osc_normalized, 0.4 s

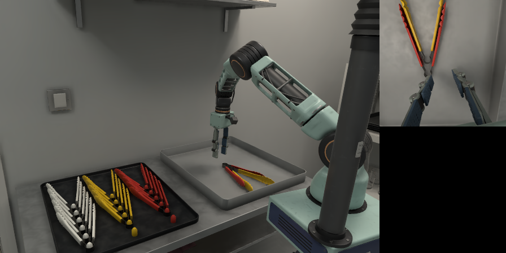R 615 41 101, 0 0 -100, -41 91 1, 50. Base. Camera -470 635 614, 88 -36 -31, -37 -93 3

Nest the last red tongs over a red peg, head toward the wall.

[0.148, -0.250, -0.128, -0.001, -0.002, -0.319, 0.28, 0.000, 0.000, 0.000]
